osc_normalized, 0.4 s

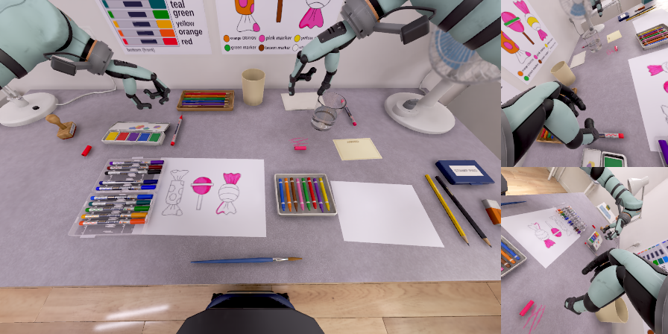R 621 -120 181, 0 0 -100, 0 100 0, 32, tips 13 9 104, 13 69 106, 6 37 62. L 652 240 117, -21 -14 -97, -54 84 -1, 9, tips 15 -24 91, 15 -55 91, 5 -36 62. Base. Head 0 33. Camera 288 1 389, 55 0 -83, 0 -100 0

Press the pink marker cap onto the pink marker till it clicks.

[0.001, 0.001, 0.000, -0.004, 0.000, 0.000, 0.22, 0.000, 0.000, 0.000, 0.000, 0.000, 0.000, 0.000, 0.000, 0.000, 0.001, 0.001, -0.001, -0.004, -0.001, 0.000, 0.78, 0.000, 0.000, 0.000, 0.000, 0.000, 0.000, 0.000, 0.000, 0.000, -0.004, -0.223, -0.152, 0.000, 0.000]
